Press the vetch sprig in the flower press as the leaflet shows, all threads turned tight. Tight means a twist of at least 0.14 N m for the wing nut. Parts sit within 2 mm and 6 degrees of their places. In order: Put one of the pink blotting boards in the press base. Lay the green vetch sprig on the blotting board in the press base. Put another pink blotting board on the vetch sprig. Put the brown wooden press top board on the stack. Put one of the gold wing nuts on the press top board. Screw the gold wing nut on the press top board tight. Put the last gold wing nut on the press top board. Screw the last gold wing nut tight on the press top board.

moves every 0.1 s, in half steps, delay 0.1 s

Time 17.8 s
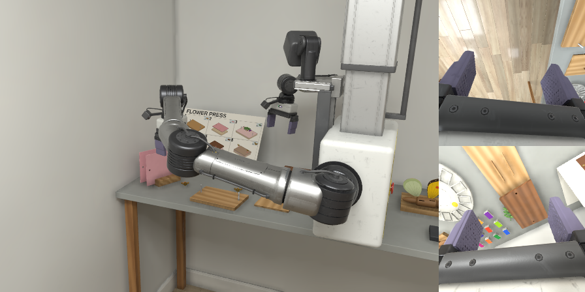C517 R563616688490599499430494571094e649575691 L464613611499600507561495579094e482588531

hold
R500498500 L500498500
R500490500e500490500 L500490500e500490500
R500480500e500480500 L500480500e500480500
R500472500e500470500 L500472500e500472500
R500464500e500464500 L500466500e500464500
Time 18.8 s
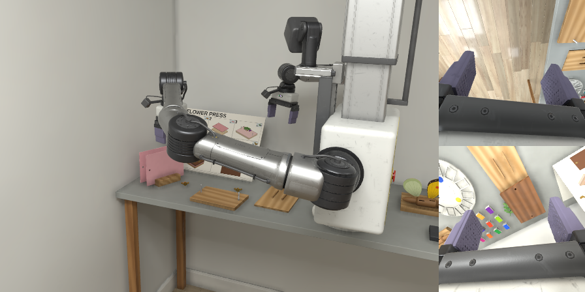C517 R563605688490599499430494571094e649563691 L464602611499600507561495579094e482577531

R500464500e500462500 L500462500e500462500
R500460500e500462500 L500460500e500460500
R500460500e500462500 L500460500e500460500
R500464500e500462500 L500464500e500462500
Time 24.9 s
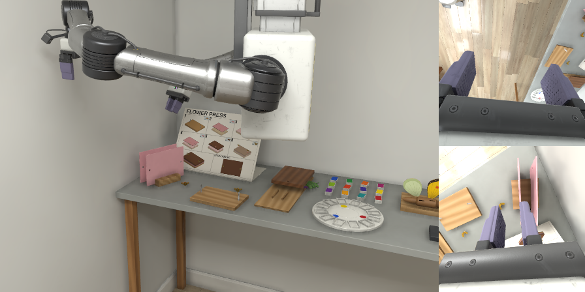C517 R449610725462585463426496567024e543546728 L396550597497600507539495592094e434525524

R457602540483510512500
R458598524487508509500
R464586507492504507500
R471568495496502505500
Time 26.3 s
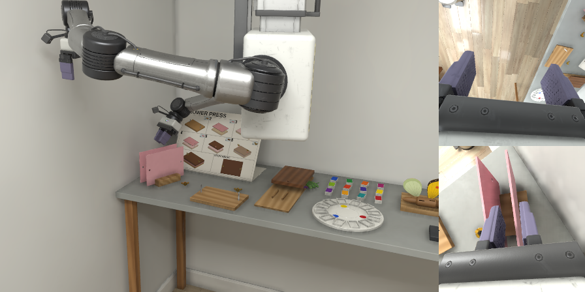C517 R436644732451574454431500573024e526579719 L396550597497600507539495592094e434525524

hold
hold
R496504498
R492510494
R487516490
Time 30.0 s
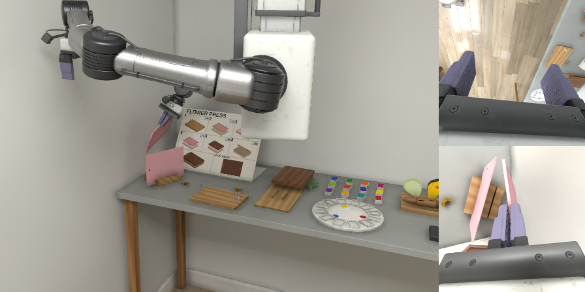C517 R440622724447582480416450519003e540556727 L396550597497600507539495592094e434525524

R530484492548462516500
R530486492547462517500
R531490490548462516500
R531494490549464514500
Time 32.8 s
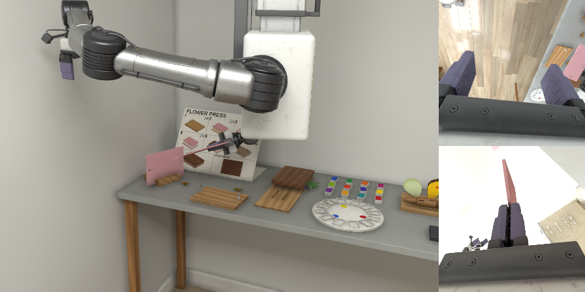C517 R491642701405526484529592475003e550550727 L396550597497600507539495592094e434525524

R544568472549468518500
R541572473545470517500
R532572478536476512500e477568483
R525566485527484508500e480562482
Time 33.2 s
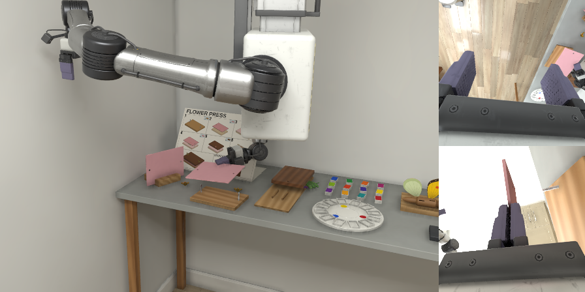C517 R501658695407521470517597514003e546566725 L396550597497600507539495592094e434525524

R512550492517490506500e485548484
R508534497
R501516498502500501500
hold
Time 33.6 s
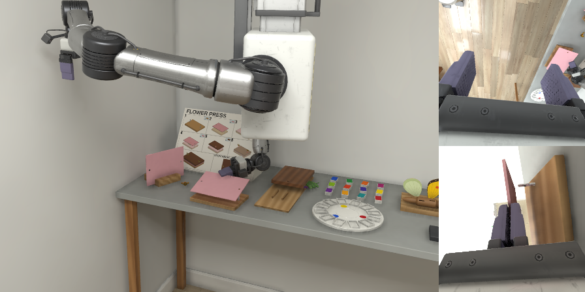C517 R503667693408521466512596526003e542576721 L396550597497600507539495592094e434525524

R500500500
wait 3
R499502502
R499504502501498498500
R498506499
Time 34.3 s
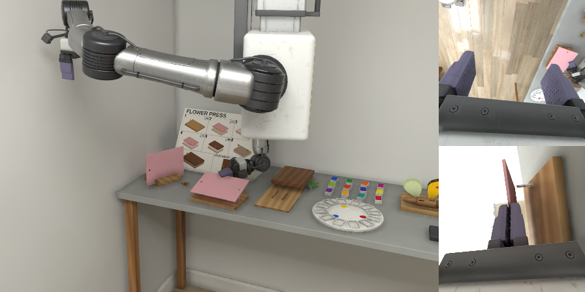C517 R503668693408521466513596526003e542577721 L396550597497600507539495592094e434525524

R497508501
R500510500
R500510500
R500510500
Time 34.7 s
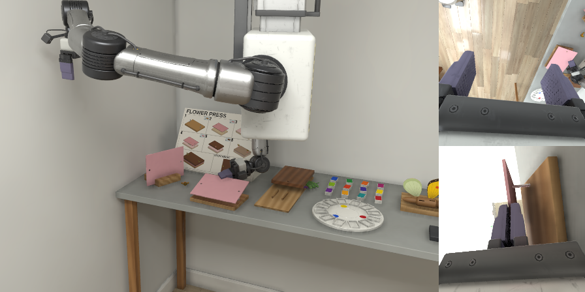C517 R503670693409522466513596526003e542578720 L396550597497600507539495592094e434525524

R500510500
R502510501
R502510501
R500508500
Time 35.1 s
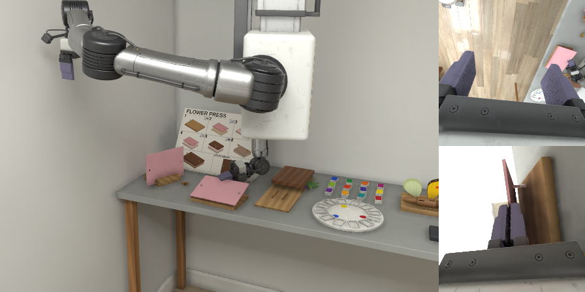C517 R503672693409522466513596526003e541580719 L396550597497600507539495592094e434525524

hold
hold
hold
R500500500500500500537
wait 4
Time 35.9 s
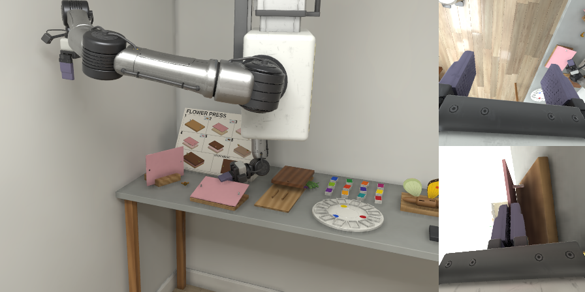C517 R503673693409522466513596527003e541581719 L396550597497600507539495592094e434525524

hold
hold
hold
hold
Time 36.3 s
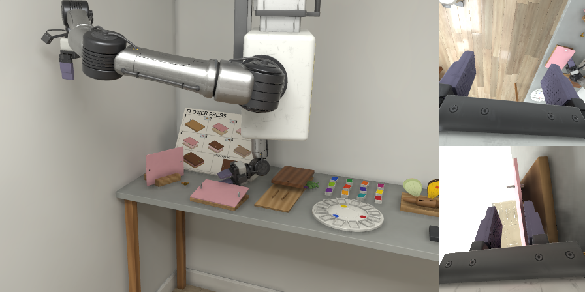C517 R503673693409522466513596526038e541581719 L396550597497600507539495592094e434525524

hold
R502498505
R507494514
R514490526
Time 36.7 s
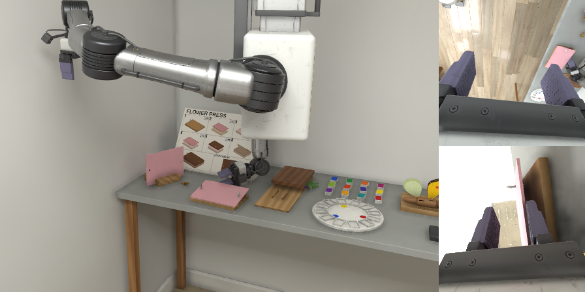C517 R503672694409522466513596526040e541581719 L396550597497600507539495592094e434525524

R518488537
R518478537
R515466529
R510460522
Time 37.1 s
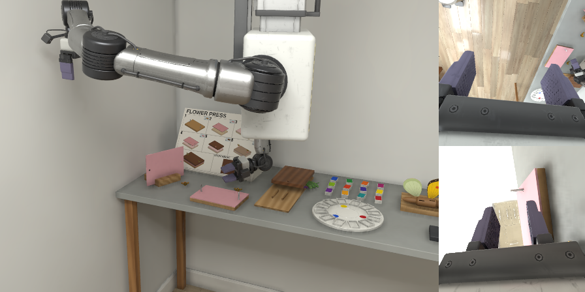C517 R507668701409522466513596526040e543578721 L396550597497600507539495592094e434525524

R505458513
R502464505
R501474503
R502486501
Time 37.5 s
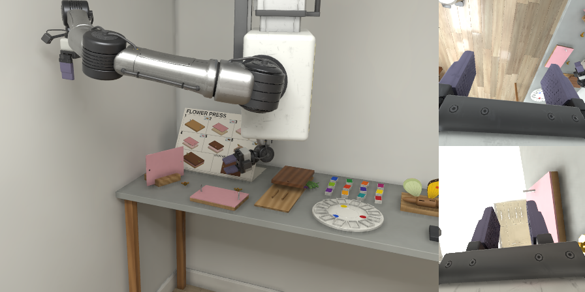C517 R508660704409522466513596527040e546569724 L396550597497600507539495592094e434525524

R500494500
hold
hold
hold
R517492501508494497476
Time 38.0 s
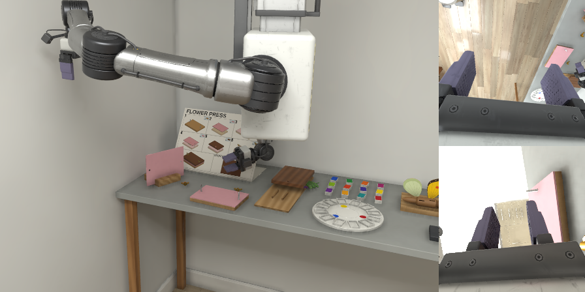C517 R508659704409522466513596526040e546567724 L396550597497600507539495592094e434525524

R534482503514486493500
R559478506523476489500
R577484505533466487500
R591494507538460485500
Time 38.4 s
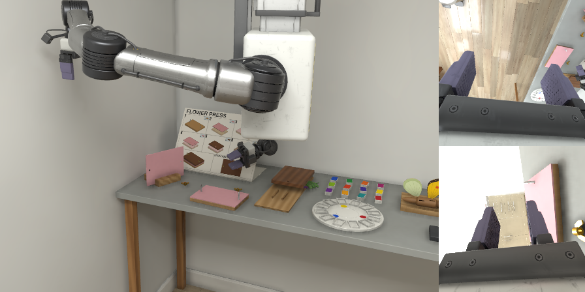C517 R515656704414530459514592538038e549561725 L396550597497600507539495592094e434525524

R600506509541458484500
R604514509543456483500
R605516511543456483500
R602516512542456482500
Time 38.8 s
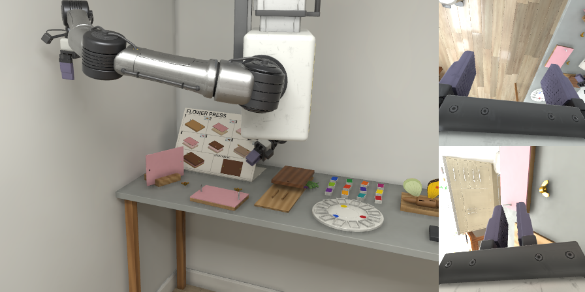C517 R537657706434554448508574567016e553551726 L396550597497600507539495592094e434525524

R604516513542456480500
R604516513544456481500
R604514513543456483500
R603514515542456482500
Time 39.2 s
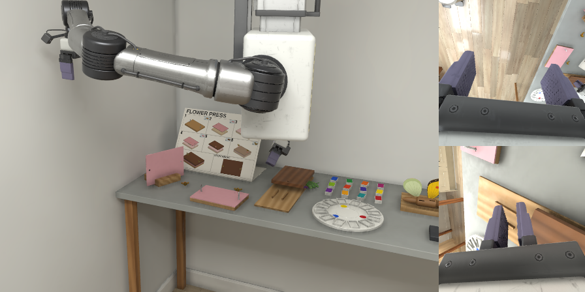C517 R559660709460578452490548587016e555546727 L396550597497600507539495592094e434525524

R600514518542458482500
R592512516539462483500
R582512514535466486500
R574510512531468486500
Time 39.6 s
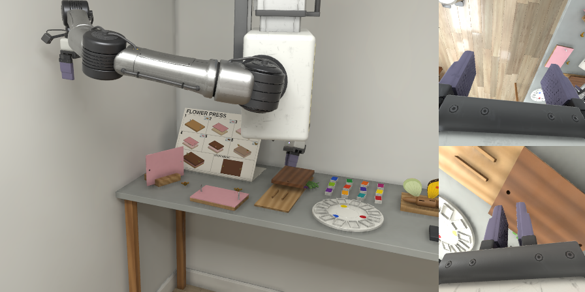C517 R579663712481593468469526592016e555545726 L396550597497600507539495592094e434525524

R569508512528470487500
R567512513527472488500
R565520517525472489500
R560532519521478492500
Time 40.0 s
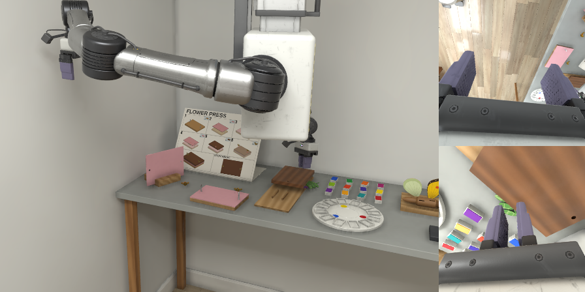C517 R597665715497599490448507585016e556549726 L396550597497600507539495592094e434525524

R552538520516484494500e514558489
R536536517511490496500e514546489
R521526512e506534492
R504516506
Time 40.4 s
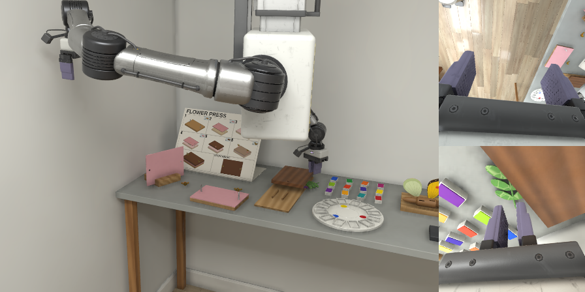C517 R607672719502600501438501579016e558561724 L396550597497600507539495592094e434525524

hold
hold
hold
R505500504
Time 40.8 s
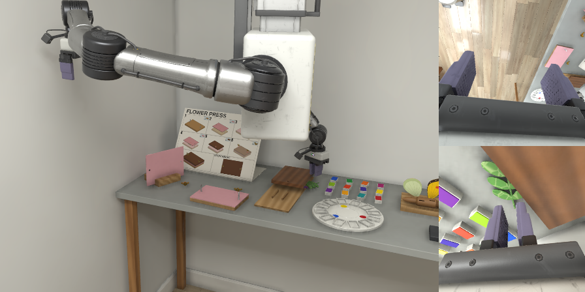C517 R608674720502600502438500578016e558563724 L396550597497600507539495592094e434525524

R511502510
R519504516
R522504519501498498500
R521504516
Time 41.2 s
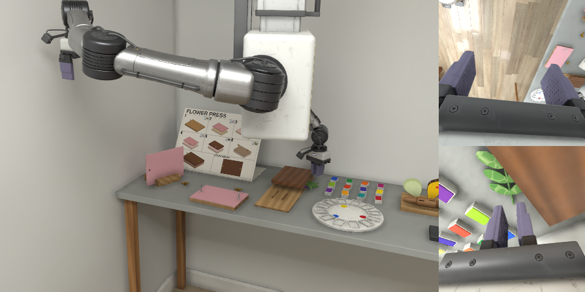C517 R611675722502600502438500578016e558565723 L396550597497600507539495592094e434525524

R516508512
R508514506
R501522503
R500530500
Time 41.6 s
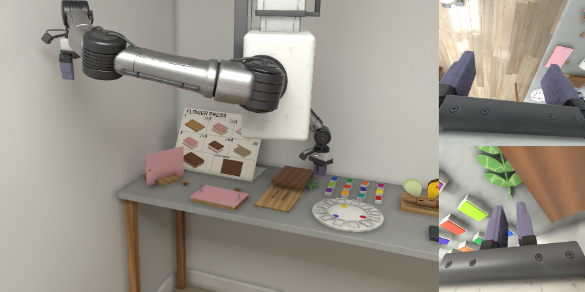C517 R614677725503600502437500578016e559569722 L396550597497600507539495592094e434525524

R500534500
R500532500
R500526500
R500518500
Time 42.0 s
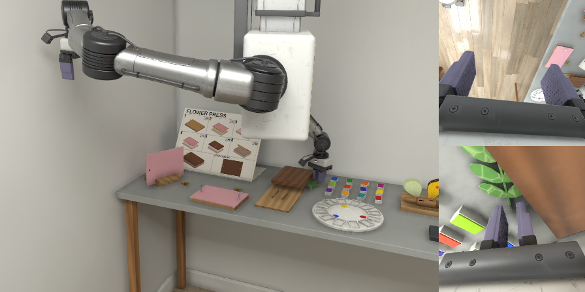C517 R614684725503600502437500578016e560575720 L396550597497600507539495592094e434525524

R500512500
hold
hold
R501500503500500500497
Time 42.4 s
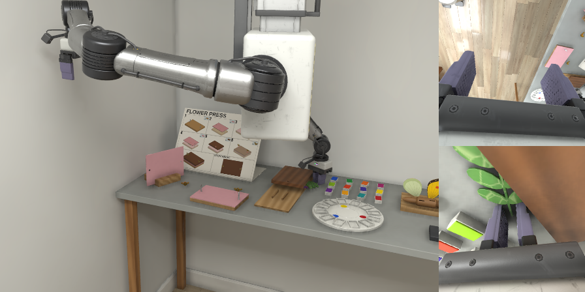C517 R614686724503600502437500578016e561577718 L396550597497600507539495592094e434525524

hold
R500500500
R500500500500500500496
hold
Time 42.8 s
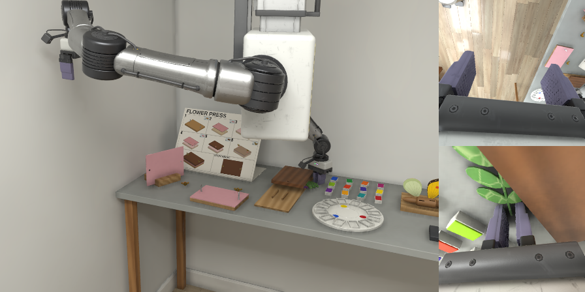C517 R614687725503600502437500578014e561577718 L396550597497600507539495592094e434525524

R500500500500500500497
hold
R500500500500500500497
hold
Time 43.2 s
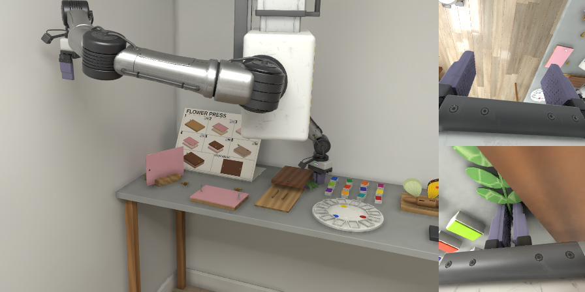C517 R614687725503600502437500578008e561577718 L396550597497600507539495592094e434525524

hold
hold
hold
R500496500500500500496
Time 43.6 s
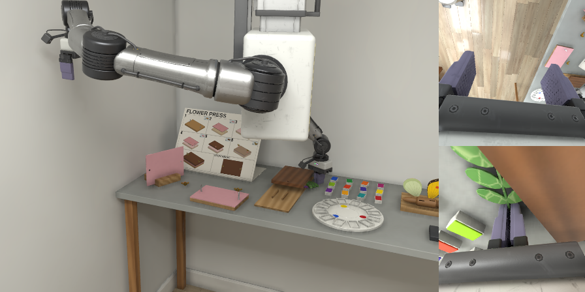C517 R614687725503600502437500578003e561577718 L396550597497600507539495592094e434525524

R500494500500498500500
R500496500500484500500
R503498499500466500509
R504500497500454500500
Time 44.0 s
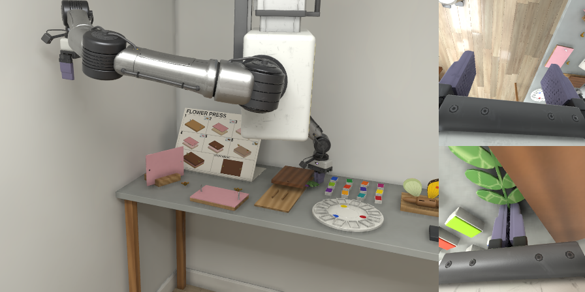C517 R614686725503600503431500572002e561577719 L396550597497600507539495592094e434525524

R504500495500452500500
R504500497500458500500
R503496499500468500500
R501480498498482499509
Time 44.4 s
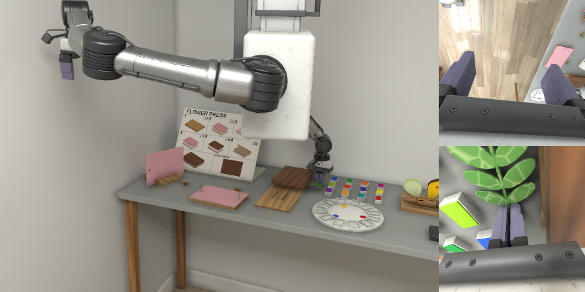C517 R615686724502600503411500546003e561577718 L396550597497600507539495592094e434525524

R495460496498492499500
R482436487494494499500
R465418475489492499500
R449410463483486499500
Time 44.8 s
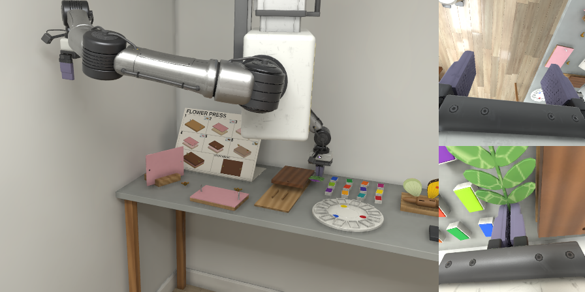C517 R613675722502600501408502538003e560569722 L396550597497600507539495592094e434525524

R432410451476482500500
R421416441474480499500
R416424439474476499500
R407434439475472502500
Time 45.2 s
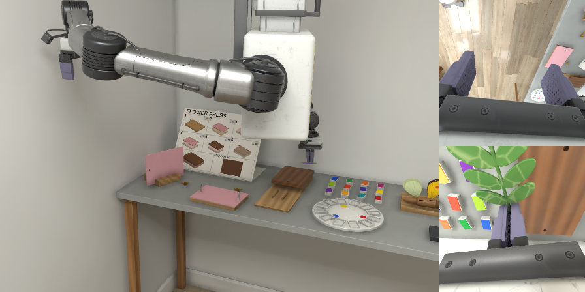C517 R598656711505599485403508524003e556543726 L396550597497600507539495592094e434525524

R400442440477468502500
R394454444481464502500
R390464447485460504500
R386474451489456506500
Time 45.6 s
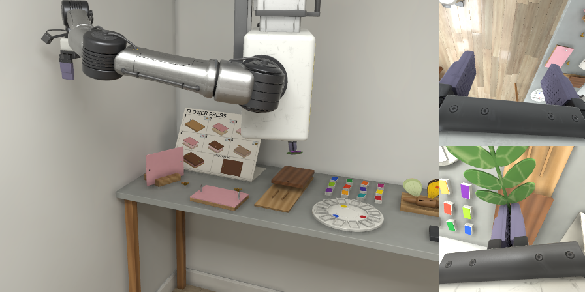C517 R576644699509596473400509498003e553523725 L396550597497600507539495592094e434525524

R384482455491454509500
R383490459495452511500
R383496463499452513500
R381506467501454512500e488526508
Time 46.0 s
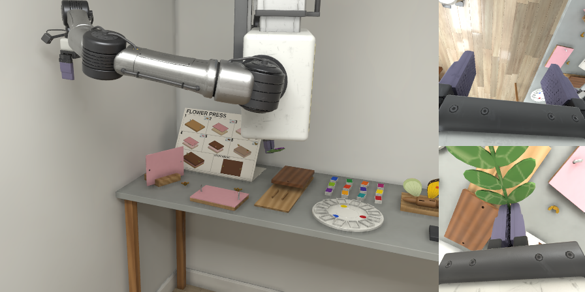C517 R554641691513595471406503467003e547518724 L396550597497600507539495592094e434525524

R379516470505454513500
R379526475511456514500
R378536483515458516500
R383550490521462516500
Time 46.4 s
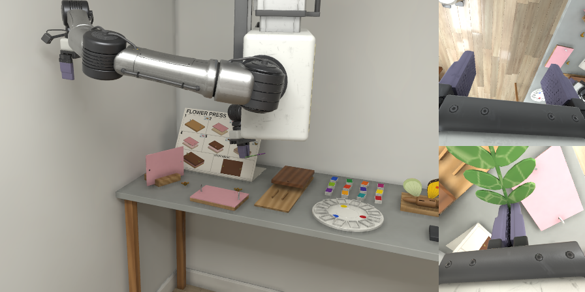C517 R525645684512598482425497434003e546528727 L396550597497600507539495592094e434525524

R389562497525466518500
R394572499526470519500
R402578503529474518500
R422578501525478514500
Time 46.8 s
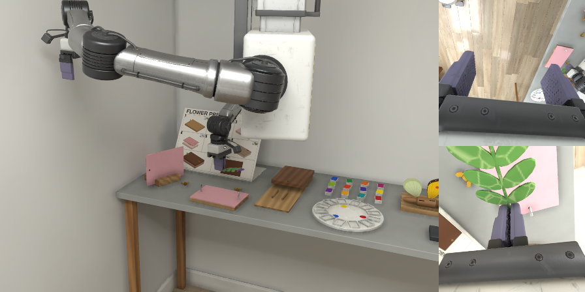C517 R501659683502600501444502417003e548558726 L396550597497600507539495592094e434525524

R445576501517484510500
R471572502510490507500
R491566500
R502552501
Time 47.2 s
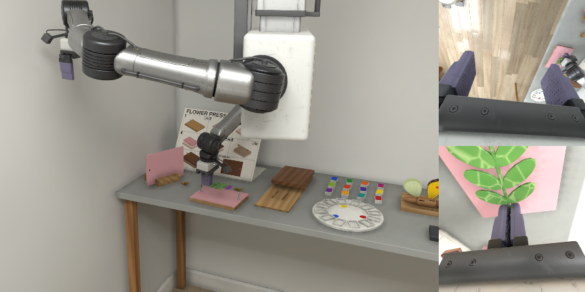C517 R490675683494599512453508412003e545581719 L396550597497600507539495592094e434525524

R504536502
R502518501
hold
hold
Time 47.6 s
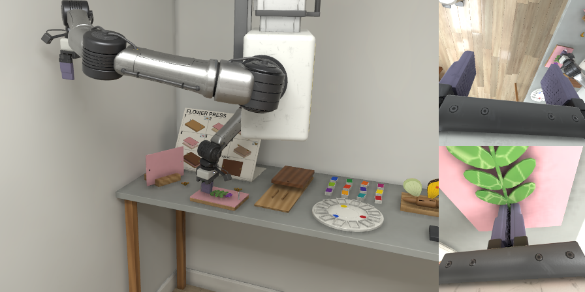C517 R490681683494599512453508412003e545586717 L396550597497600507539495592094e434525524

hold
R499500502497498507490
R499500502495496515500
R501500503495496515500
R499500502496496509513
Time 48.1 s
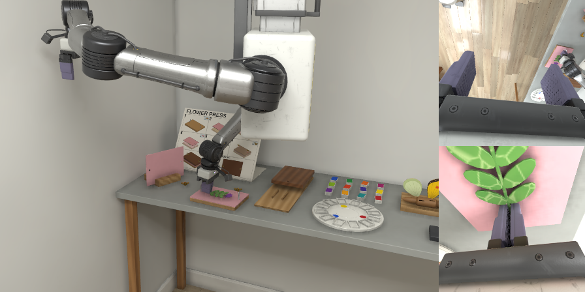C517 R490681683489599510454504411003e546585717 L396550597497600507539495592094e434525524

R497500501498498504500
hold
hold
hold
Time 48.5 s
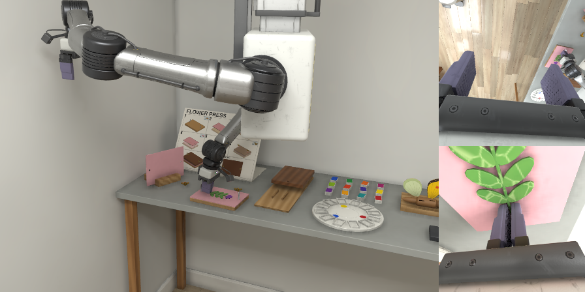C517 R490681684484598508455500411009e547584718 L396550597497600507539495592094e434525524

hold
hold
R500492500
R500480500
R501468503
